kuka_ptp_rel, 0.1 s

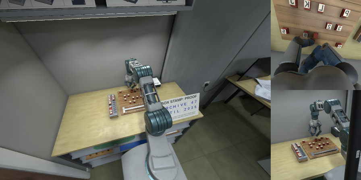R joints 9 -13 53 61 -2 66 -49, 731 15 73, 0 1 -100, 58 82 1, 21, tips 0 -20 157, -23 0 97, 0 20 157, 15 0 128. Torso joints 578. Base. Camera 19 143 752, 68 -17 -71, -24 -97 0

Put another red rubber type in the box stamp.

PTP_REL {A1 0.43, A2 -0.18, A3 0.68, A4 -0.81, A5 0.36, A6 0.04, A7 -3.86}
GRIP(20.8)
